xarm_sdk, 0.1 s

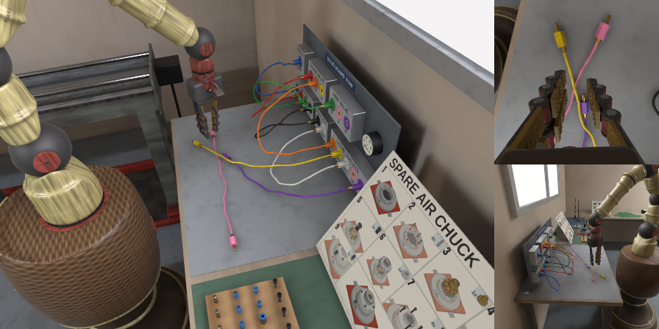R 460 110 854, -5 6 -100, 97 23 -3, 27. Base. Camera 256 -801 1506, 24 71 -66, 91 -40 -9
arm.set_servo_cartesian([459.6, 109.6, 854.5, -178.2, -4.2, 103.0])
arm.set_gripper_position(171)
base.move(0.0, 0.0, 0.0)

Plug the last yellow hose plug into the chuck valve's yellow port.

arm.set_servo_cartesian([442.9, 131.8, 840.8, -178.6, -4.1, 111.5])
base.move(-0.1, 0.0, 0.0)
